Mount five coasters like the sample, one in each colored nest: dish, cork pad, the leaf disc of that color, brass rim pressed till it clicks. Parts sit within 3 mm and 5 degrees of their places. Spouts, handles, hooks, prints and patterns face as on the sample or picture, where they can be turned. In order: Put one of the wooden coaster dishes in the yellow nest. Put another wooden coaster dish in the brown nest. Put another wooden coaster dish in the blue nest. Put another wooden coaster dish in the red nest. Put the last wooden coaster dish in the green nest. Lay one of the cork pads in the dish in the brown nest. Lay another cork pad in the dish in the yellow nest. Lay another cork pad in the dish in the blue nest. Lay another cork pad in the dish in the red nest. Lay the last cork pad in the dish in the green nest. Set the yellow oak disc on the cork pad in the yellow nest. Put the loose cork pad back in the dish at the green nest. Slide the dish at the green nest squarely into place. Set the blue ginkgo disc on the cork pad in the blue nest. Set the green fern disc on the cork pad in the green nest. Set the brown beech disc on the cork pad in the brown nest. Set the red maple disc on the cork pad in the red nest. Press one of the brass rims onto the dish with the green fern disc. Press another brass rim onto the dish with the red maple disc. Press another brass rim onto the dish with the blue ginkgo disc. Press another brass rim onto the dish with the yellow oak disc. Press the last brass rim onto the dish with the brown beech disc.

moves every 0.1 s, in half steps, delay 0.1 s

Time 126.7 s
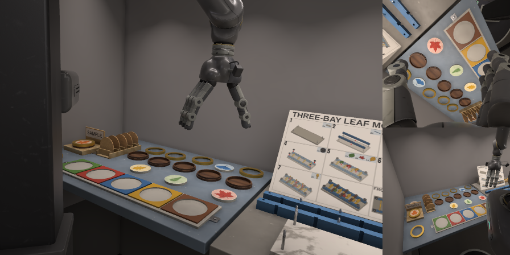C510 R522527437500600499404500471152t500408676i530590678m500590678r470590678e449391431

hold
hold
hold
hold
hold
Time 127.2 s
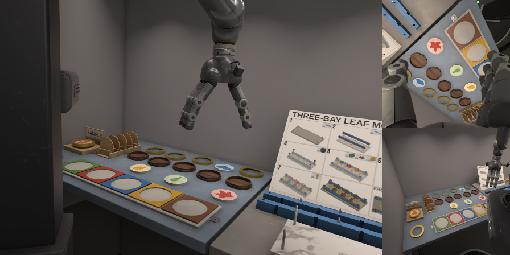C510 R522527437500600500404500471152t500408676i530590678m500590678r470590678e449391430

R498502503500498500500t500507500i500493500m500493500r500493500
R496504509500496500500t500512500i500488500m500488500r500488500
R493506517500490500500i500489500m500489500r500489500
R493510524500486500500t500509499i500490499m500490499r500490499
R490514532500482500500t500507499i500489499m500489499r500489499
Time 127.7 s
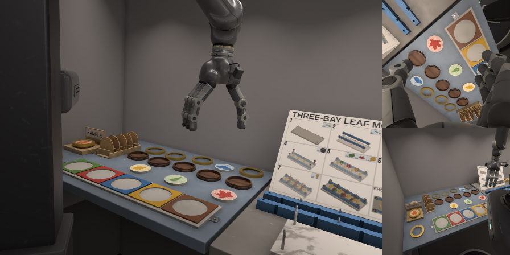C510 R521528440500600500406500465133t500420676i530577678m500577678r470577678e449392432

R487516542500476500500t500507500i500489500m500489500r500489500
R484518549500472500500t500507500i500488500m500488500r500488500
R483520554500470500500t500507500i500488500m500488500r500488500
R482522555500468500500t500508500i500488500m500488500r500488500
R481524557500468500500t500508499i500488500m500488500r500488500
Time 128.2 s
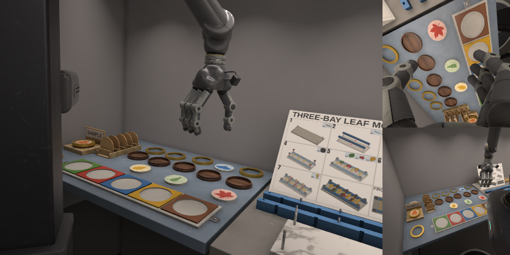C510 R517534454500600499419499441105t500430676i530558678m500558678r470558678e449395437

R482522555501470498500t500509499i500488500m500488500r500488500
R482522555503468499500t500510500i500495500m500495500r500495500e507512514
R482522555502468501500t500511500i500495500m500495500r500495500e508512513
R482522555500468500500t500511500e507516519
R482522555500468500500t500511500
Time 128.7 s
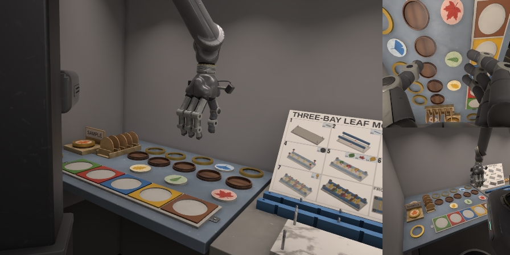C510 R512540469500600500441500419081t500444676i530548678m500548678r470548678e450399442

R481522557500470500500i500494500m500494500r500494500
R481522557501470498500t500502500i500499500m500499500r500499500
R482522555503468499500t500508500i500496500m500496500r500496500
R482522555502468501500t500502500i500502500m500502500r500502500
R483524554500468500500t500501500
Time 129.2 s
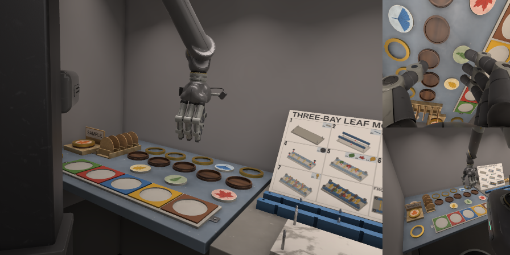C510 R507546485500600500468500405068t500453676i530544678m500544678r470544678e451404449

R483530554500470500500
R484534549500472500500
R487540542501476498500e515530520
R488544535503480499500e518530519
R491546528502484501500e514532522
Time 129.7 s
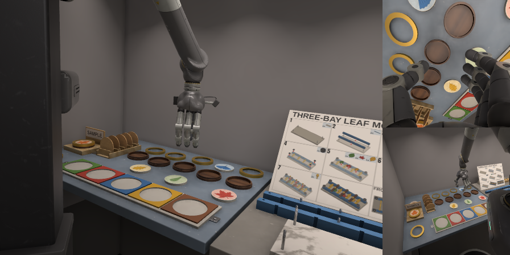C510 R503557498500600500494500400071t500452676i530546678m500546678r470546678e454412456

R493548522500488500500e514534522
R496548514501492498500
R496546509503496499500
R498540506
R501532503500498500500
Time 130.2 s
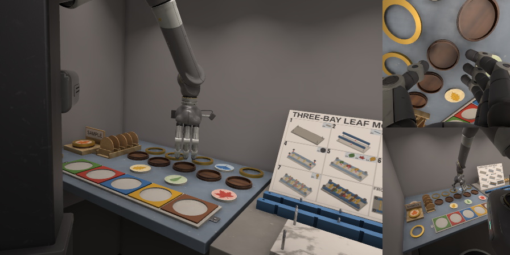C510 R501570502500600500500500400071t500452676i530546678m500546678r470546678e458422462

R500522500
R500512500
R500504500
hold
hold
R498510506
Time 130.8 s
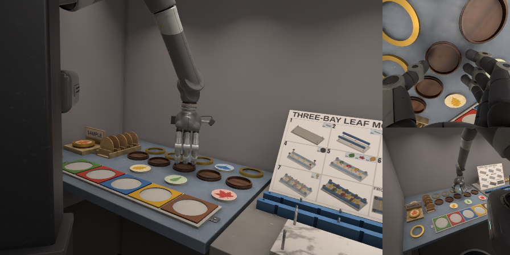C510 R502573502500600500501500400071t500452676i530546678m500546678r470546678e459424463

R495522511
R496524509
R498520503t500503500i500497500m500497500r500497500
R500512500i500498500m500498500r500498500
R500510500t500503500i500497500m500497500r500497500
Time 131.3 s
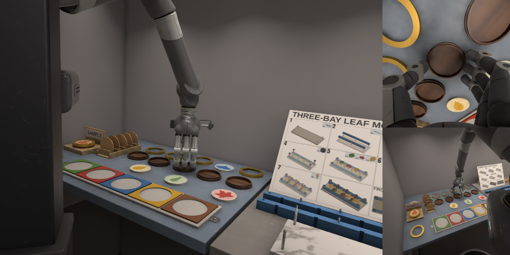C510 R501578504500600500501500400069t500453676i530545678m500545678r470545678e459428465

R500506500t500510500i500490500m500490500r500490500
Rt500503500i500499500m500498500r500499500
Rt500508499i500497500m500495500r500497500
Rt500512498i500495499m500492499r500495499
Rt500512497m500491499
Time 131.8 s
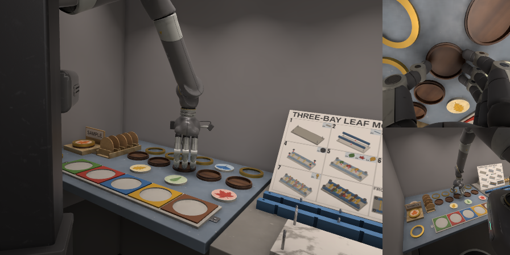C510 R501578504500600500501500400060t500459676i530540678m500543678r470540678e459429466

R498504499t500510498
R499490497
R498474492
R492458473
R484452448
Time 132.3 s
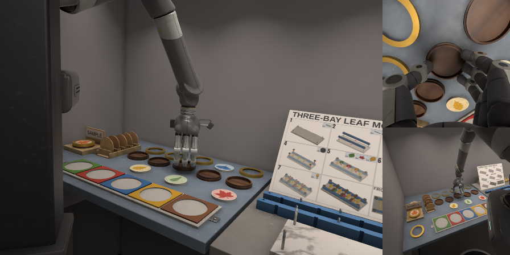C510 R501575503500600500501500400059t500461675i530537678m500543678r470537678e458423463

R477468419
R473488397e509450451
R469498388e517458446
R466500386
R466500386
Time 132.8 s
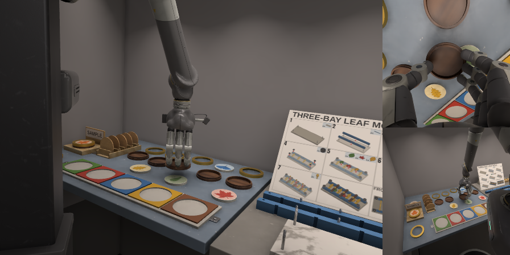C510 R493569477500600500501500400059t500461675i530537678m500543678r470537678e460410449

R466500386
R467500384
R468500389
R472504402
R477508419
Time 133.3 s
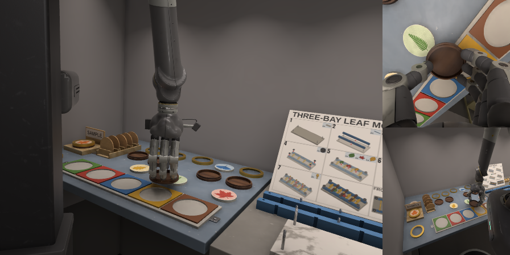C510 R484569446500600500501500400059t500461675i530537678m500543678r470537678e466403434

R486516449
R493522478
R497516493
hold
R500500500
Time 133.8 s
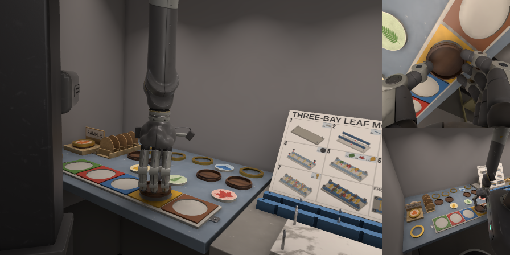C510 R481573437500600500501500400059t500461675i530537678m500543678r470537678e471406431

hold
R500502500
R499504497
R501506496
R499510497
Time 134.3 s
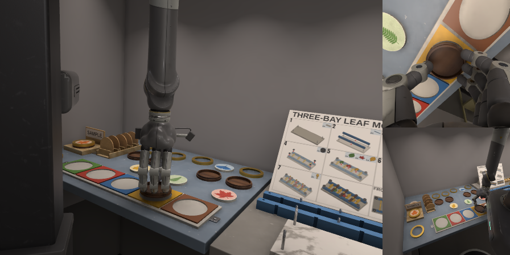C510 R481574436500600500501500400059t500461675i530537678m500543678r470537678e472406431

R500510500
R502510501
R500510500
R500508500
hold
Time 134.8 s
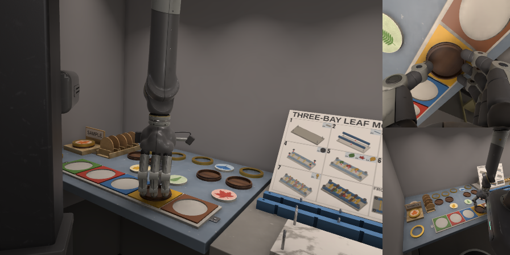C510 R481576436500600500501500400059t500461675i530536678m500543678r470536678e474409432

hold
R500500500
R500498500t500505499i500501500m500494500r500501500
R500496500t500497500i500506500m500499500r500506500
R500494500t500491500i500509500m500503500r500509500
R502484501t500490501i500509501m500504500r500509501
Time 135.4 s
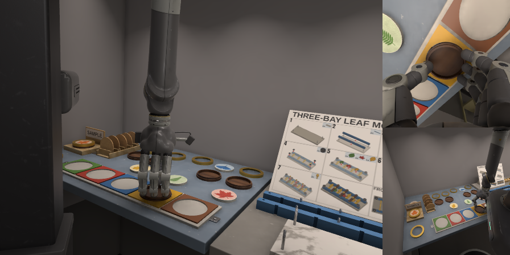C510 R481576436500600500501500400060t500460675i530539678m500543678r470539678e473408431

R506476506500496500500r500506500
R520476523500482500500t500496500m500502500
R536482543500470500500i500501500r500501500
R555492566500456500500
R567498579500444500500e509518518
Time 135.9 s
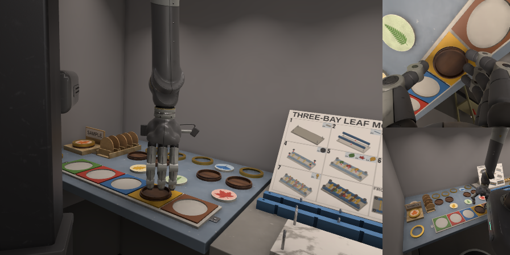C510 R487571443500600500518500402072t500451676i530547679m500547678r470547678e469405434

R573500585500440500500
R575500586500440500500
R573500585500440500500
R573500585503440499500
R573500585503440499500
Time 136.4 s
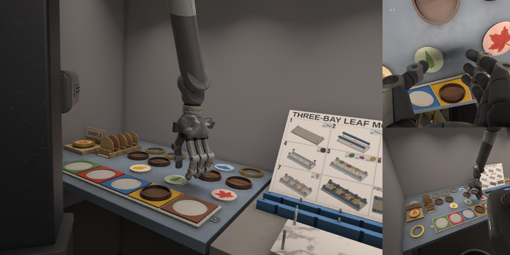C510 R508571467500600499570500428072t500451676i530547679m500547678r470547678e476414437

R571502581501442498500
R558508568501452498500e534548506
R541518550501466498500
R525524527501480498500
R507526512
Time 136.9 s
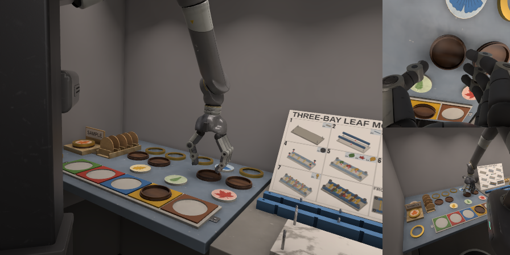C510 R524573485500600500594500465072t500451676i530547678m500547678r470547678e484427440

R499516504
hold
hold
hold
R500506500
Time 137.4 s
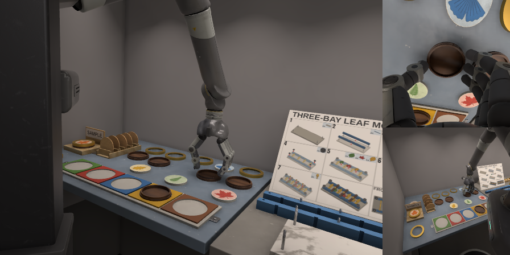C510 R524576485500600500594500467072t500451676i530547678m500547678r470547678e484428441

R500512500t500504500i500496500m500496500r500496500
R500514500t500503500i500498500m500498500r500498500
R500510500t500503500i500497500m500497500r500497500
Rt500510500i500490500m500490500r500490500
Rt500512500i500488500m500488500r500488500
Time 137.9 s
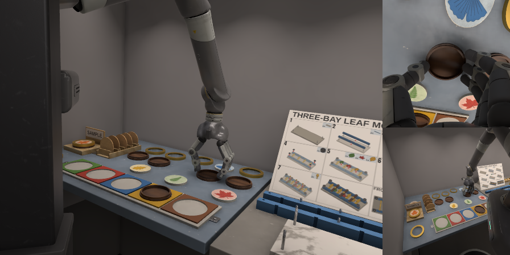C510 R524578486501600500594499466068t500453676i530544679m500544678r470544678e484430442

R498504499501498503500t500502500i500499500m500498500r500499500
Rt500505499i500499499m500497499r500500499
Rt500509498i500498499m500494499r500499499
R497504498t500511498m500493499r500496499
R498492496
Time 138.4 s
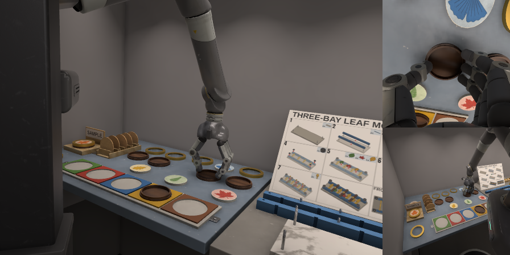C510 R524578486500600500595500467059t500460676i530536678m500542678r470537678e485430441

R498476492i500498499
R494458477t500509498
R485452454
R479466423
R475486401
